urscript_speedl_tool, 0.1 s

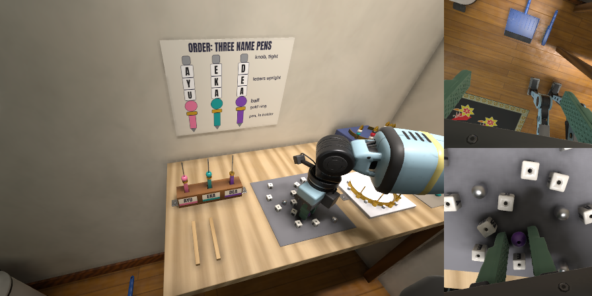R 246 448 303, 0 100 -1, 84 0 55, 25. L -471 220 127, 0 100 0, 95 0 31, 110. Base. Head -18 36. Camera 465, 0 59 81, 100 0 0

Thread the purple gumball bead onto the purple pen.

speedl(in_tool([0.000, 0.000, 0.000, 0.00, 0.00, 0.00]), a=5) # right
rq_move(255) # right
speedl(in_tool([0.000, 0.000, 0.000, 0.00, 0.00, 0.00]), a=5) # left
rq_move(0) # left
set_base([0.000, 0.000, 0.00])
set_head([0.00, 0.00])
